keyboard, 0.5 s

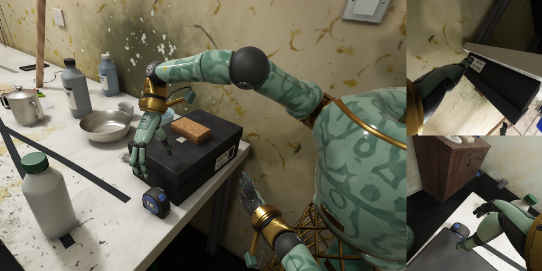R -81 343 411, 28 96 -4, -54 13 -83, 71, tips 13 -3 104, 17 81 105, 4 81 105. L 85 405 406, -85 -7 53, -50 -23 -83, 24, tips 47 -87 62, 22 -119 83, 4 -128 85. Camera 1235, 4 54 84, 100 -7 0

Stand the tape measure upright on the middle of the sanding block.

R> a13 f27 s31 i1 q1
